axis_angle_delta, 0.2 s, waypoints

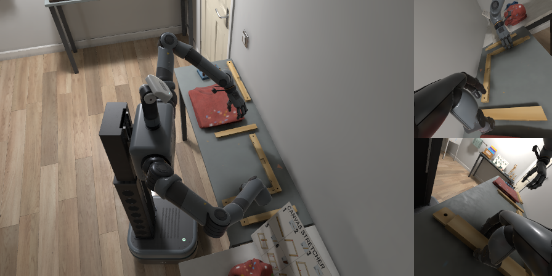R 487 -98 19, -1 2 -100, -32 95 2, 29, tips 17 24 123, 26 70 125, 6 69 125, -14 68 121. L 442 352 166, 0 0 -100, -70 72 0, 56, tips 17 -11 124, 27 -82 125, 6 -83 125, -16 -83 121. Base. Camera 261 -904 1575, 1 61 -79, 100 0 2

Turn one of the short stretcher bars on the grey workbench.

right position: 0.2 0.0 -0.2; rotation: 0.03 -0.26 -0.97 0.5; gripper: 1.5; thumb: 0.3 4.0 -1.7; index: -0.2 -2.5 -0.9; middle: 0.0 -1.2 -0.3; ring: 0.0 -0.8 -0.3
left position: 0.0 0.0 0.0; rotation: 0.17 -0.20 0.96 0.9; gripper: 5.6; thumb: 0.0 0.0 0.0; index: 0.0 0.0 0.0; middle: 0.0 0.0 0.0; ring: 0.0 0.0 0.0
base: 0.0 0.0 0.0
